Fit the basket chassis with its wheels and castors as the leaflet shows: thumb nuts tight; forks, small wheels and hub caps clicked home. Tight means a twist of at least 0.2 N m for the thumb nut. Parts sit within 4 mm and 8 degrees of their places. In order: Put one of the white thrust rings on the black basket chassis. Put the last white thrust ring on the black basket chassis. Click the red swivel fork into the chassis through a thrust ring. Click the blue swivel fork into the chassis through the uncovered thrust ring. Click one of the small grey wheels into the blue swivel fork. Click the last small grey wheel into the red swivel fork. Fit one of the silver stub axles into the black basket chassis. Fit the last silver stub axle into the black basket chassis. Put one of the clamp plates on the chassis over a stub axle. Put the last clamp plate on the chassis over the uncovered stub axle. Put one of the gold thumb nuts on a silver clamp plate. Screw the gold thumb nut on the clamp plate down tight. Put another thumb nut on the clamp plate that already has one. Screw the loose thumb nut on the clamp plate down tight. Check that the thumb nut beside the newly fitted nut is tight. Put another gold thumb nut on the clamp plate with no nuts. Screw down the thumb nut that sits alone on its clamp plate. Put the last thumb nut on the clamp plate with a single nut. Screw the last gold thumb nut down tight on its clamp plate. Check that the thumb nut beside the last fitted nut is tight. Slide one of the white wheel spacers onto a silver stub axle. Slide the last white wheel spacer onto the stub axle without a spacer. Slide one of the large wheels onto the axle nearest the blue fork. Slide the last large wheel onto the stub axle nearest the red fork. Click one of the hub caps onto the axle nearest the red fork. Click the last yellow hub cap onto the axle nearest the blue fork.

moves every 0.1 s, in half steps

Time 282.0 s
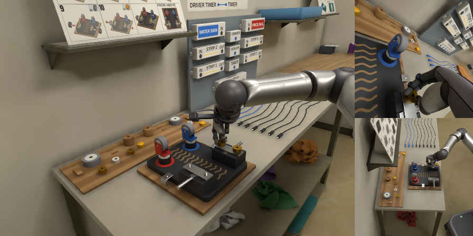C524 R527587405500600500507500600000t494543595i519538601m503559607r492535551e601545395

Rt520475510i501522505m502496498r500499504
Rt523473510i501524505m502493498r500499503
Rt527473509i501525505m502491497r500500501
Rt524476504i498520501m501495497
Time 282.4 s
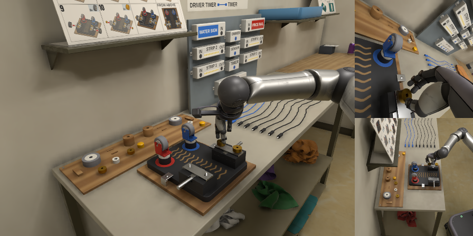C524 R529585406500600501507499600017t506529602i520561606m506555605r492534556e601545395

R495510496t523477502i499501500m500501500
R489506495t521475500i500496499m499507501
R493492497t500495500i501493500
R501482497t490505500i500499499m500507500
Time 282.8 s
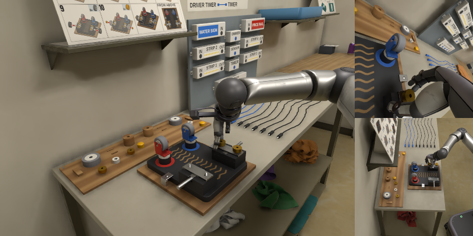C524 R527586406500600500508500600042t525506604i520562606m505560605r492534556e601545395

R502476496t486510501i500501500m500504500
R493470497500498500500t490508500i500501500m500502500
R457462498500488500500
R416460494500476500500
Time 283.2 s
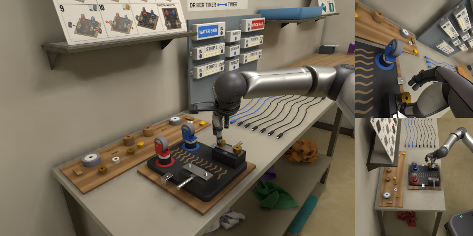C524 R525581406500600500505500600035t513515605i520563605m505563605r492534556e600543395

R372462493500464500500
R345468492500456500500
R329474491500452500500
R323478490501448502500
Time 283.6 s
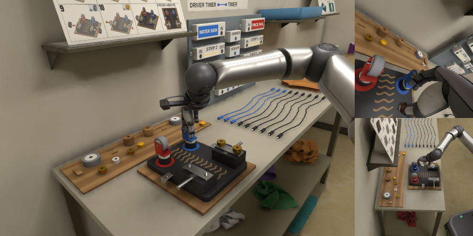C524 R502577405501600500482501598035t513516605i520563605m505563605r492534556e584530394

R322482488501446502500e370462472
R321486486501442502500e375480469
R324496487501438502500e378498467
R327508487499432503500e381514465
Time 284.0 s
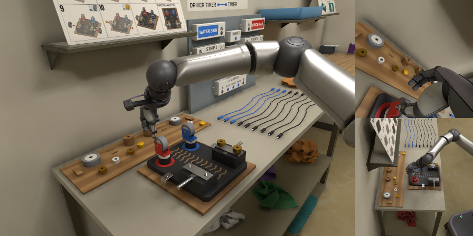C524 R478575403501600500457501590035t513516605i520563605m505563605r492534556e563525389

R333526486499424503500e386534464
R340544485499414503500t500499500i500501500e390554463
R349566484502406503500e394576461
R365584486502404503500e396596454
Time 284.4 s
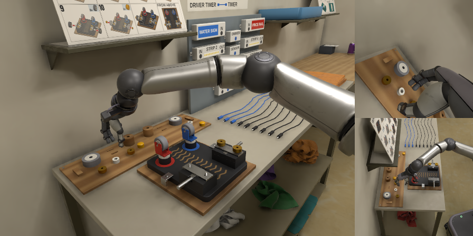C524 R450582400502600499419502559036t512515605i520563605m505563605r492534556e545532383

R401590490502424503500
R439586496501450504500
R472562498
hold
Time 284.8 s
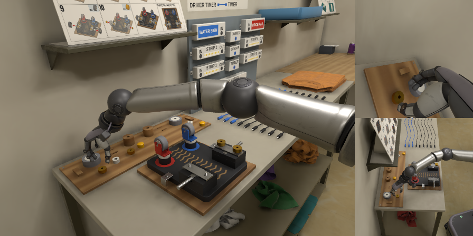C524 R439594399501600500406501534036t512515605i520564605m505563605r492534556e535544377

hold
R499504498501498502500
hold
hold
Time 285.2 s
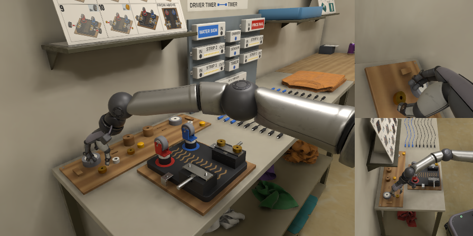C524 R439596399500600500406500533036t512515605i520564605m505563605r492534556e534545377

hold
R503510498
R506524498
R506534498
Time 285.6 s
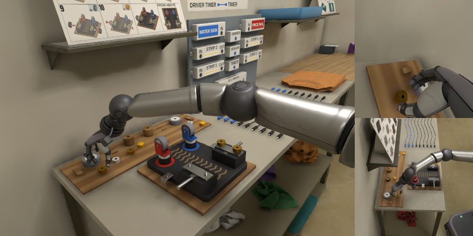C524 R439598400500600500406500533036t512515605i520564605m505563605r492534556e534546377

R503536498
R502526496
hold
hold
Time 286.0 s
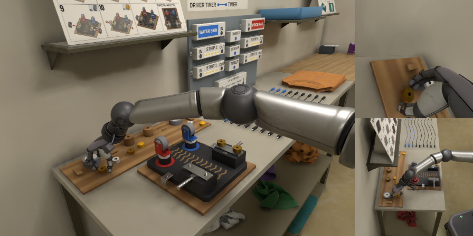C524 R439602399500600500406500533036t512515605i520564605m505563605r492534556e534548378

Rt500504500i500495500m500496500
Rt500505500m500495500
Rt500505500i500495500
Rt500505500i500495500m500495500
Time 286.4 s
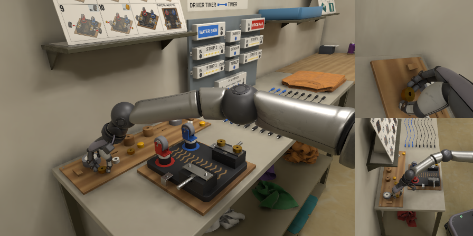C524 R440602399500600500406500533027t513519605i520558605m505558605r492534556e534548378

Rt500504500i500495500m500495500
Rt500505500i500494500m500495500
Rt500505500i500494500m500495500
Rt500502500i500499500m500499500
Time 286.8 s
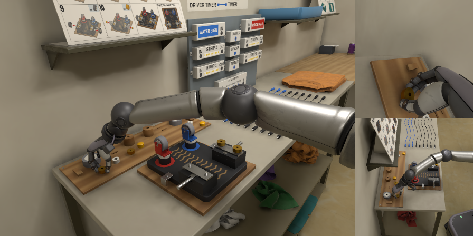C524 R440602399500600500406500533020t513522605i520554606m505555606r492534556e534548378

Rt500507498i499498499m500498499r500500499
Rt501512497i499496498m500496498r500500497
Rt501514496i499494498m500494497
Rt501512496
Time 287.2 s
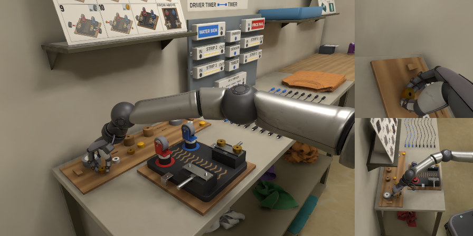C524 R440602399500600500406500533019t513523605i520554605m505555605r492534553e534548378

Rt501513496i499492498m500492497r500500498
Rr500500498
Ri499493498r500500498
hold
Rr500500498
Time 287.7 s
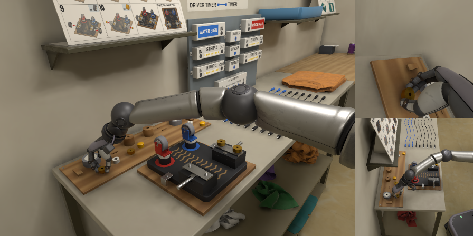C524 R440602399500600500406500533018t513523604i520553605m506554605r492534550e534548378

hold
hold
Rr500501498
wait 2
R513470494500486500500
R527446489500468500500r500501499
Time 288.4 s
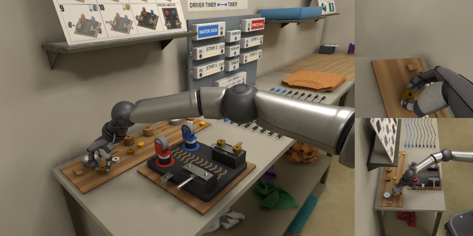C524 R440601399500600500405500530018t513523604i520553605m506554605r492535547e535548378

R554438483500436500500
R575446475500408500500e573500554
R590458472500388500500e568516550
R595462469500378500500e559520537
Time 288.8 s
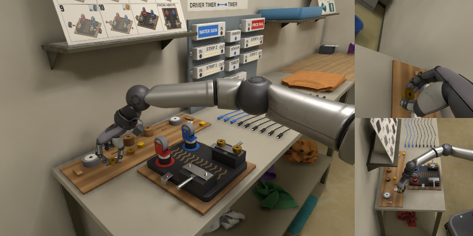C524 R449594397501600500400501492018t513523604i520553605m506554605r492536547e545546386

R597464468500374500500e540516523
R598464467498372501500e523512513
R600466466498372501500
R600466469497372499500
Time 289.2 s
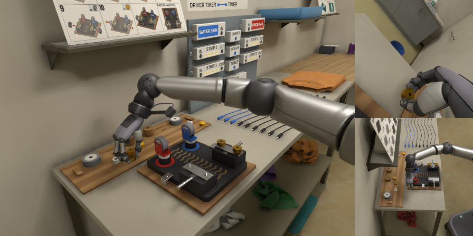C524 R466588392500600501433501426018t513523604i520553605m506554605r492536547e550548389

R601468467497372499500
R598466467497372499500
R600466466497372499500e493492497
R598466467496372498500e499486496
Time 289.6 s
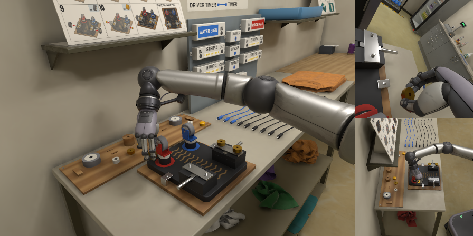C524 R481583387499600501494501400018t513523604i520553605m506554605r492536547e550547389

R600466469498372497500e504470499
R600468469498374497500e516450502
R598470470498376497500e526426499
R592480471498386497500e531414496
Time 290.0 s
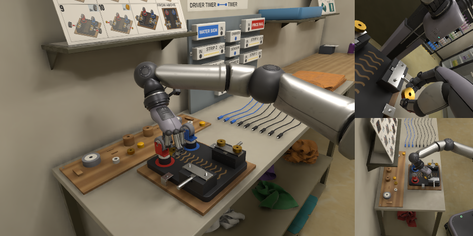C524 R496579383499600500558501419018t513523604i520553605m506554605r492536547e552540389

R572502478498412497500e525430495
R549526486499442496500e518456495
R528530491e508480497
Re503492498
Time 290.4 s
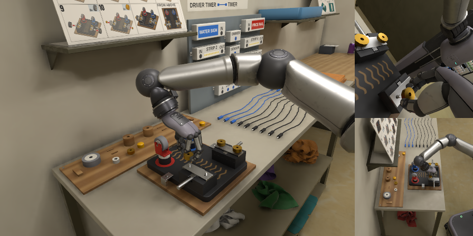C524 R504582381501600500581499441018t513523604i520553605m506554605r492536547e555532388

R505508497
R502502496500498500500
hold
R501498497
hold
R500506500
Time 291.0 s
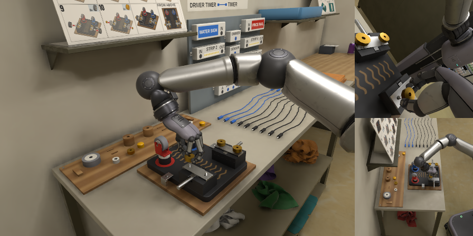C524 R504582381501600499582499442018t513523604i520553605m506554605r492536547e555531388

R500514500503500501500e498492497
R500518500
R499516498503500501500
R499512498
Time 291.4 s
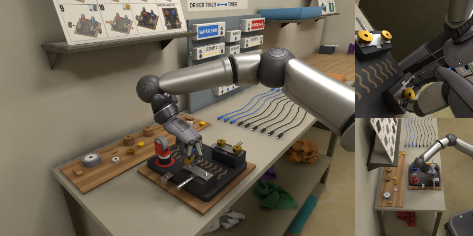C524 R504585381501600501581500442018t513523604i520553605m506554605r492536547e555531388

hold
hold
hold
R501498497
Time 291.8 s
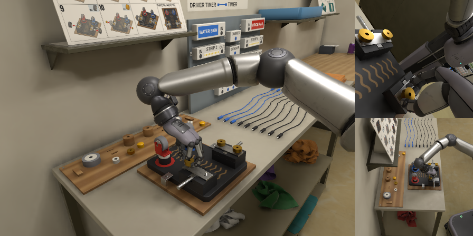C524 R504586381501600501581500442018t513523604i520553605m506554605r492536547e555531388

Rt502514496
hold
R501500497
R501502497
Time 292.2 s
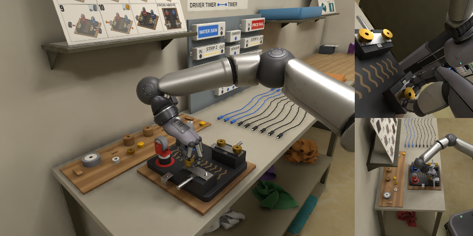C524 R504586381501600501581500442018t513523604i520553605m506554605r492536547e555531388

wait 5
R500502500
hold
hold
hold
R499502498500546500500
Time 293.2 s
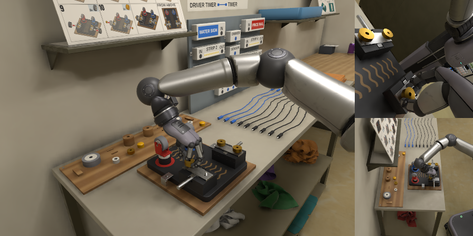C524 R504586381501600501581500442018t514523604i520553605m506554605r492536547e555531388

R499502498500592500500
R499502498500632500500
R499502498500648500500
R499502498500654500500
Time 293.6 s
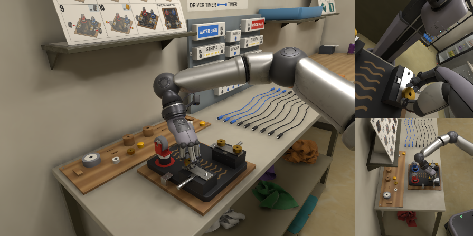C524 R504586381501600501529501404018t513523604i520553605m506554605r492536547e563531392

R499502498499656498500
R499502498497658499500
R499502498496658501500
R499502498497656502500e629540504
